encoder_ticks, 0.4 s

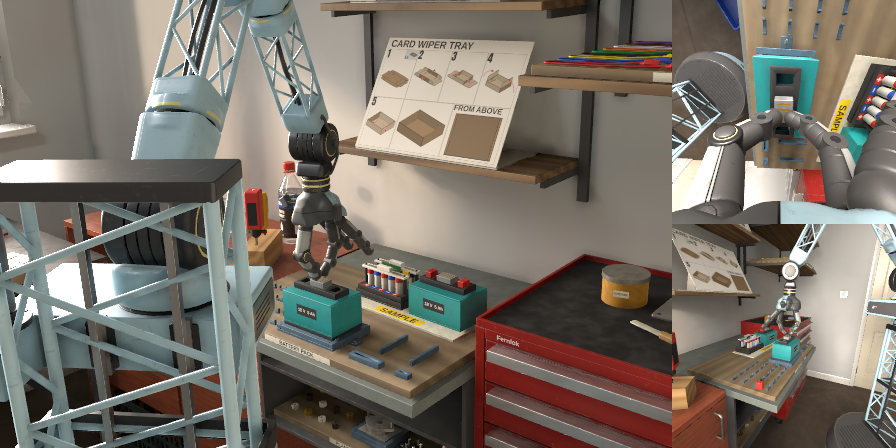R joints 6 35 -6 118 7 27 17, 616 -107 1027, 0 0 -100, 83 -56 0, 1, tips 0 -14 175, 30 124 157, 0 10 178, -30 124 157. Torso joints 668. Base. Camera -934 -416 1633, 94 16 -31, 16 -99 -4
2115,2442,1980,3396,2129,2359,2238,1,0,-14,175,30,124,157,0,10,178,-30,124,157,668,0,0,2048

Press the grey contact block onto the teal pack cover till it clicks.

2120,2453,1983,3396,2131,2349,2234,0,0,-12,175,30,125,157,0,7,178,-30,125,157,668,0,0,2048
